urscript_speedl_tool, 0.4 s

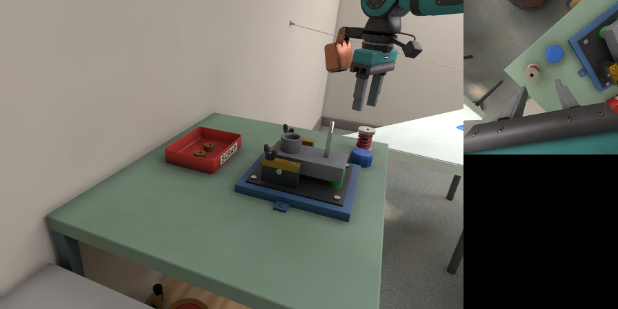R 318 217 759, -1 100 0, -76 -1 -65, 55. Camera 1190, 2 43 90, 100 -4 0

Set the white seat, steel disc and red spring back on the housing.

speedl(in_tool([0.010, -0.023, 0.079, 0.00, 0.00, -0.08]), a=5)
rq_move(128)
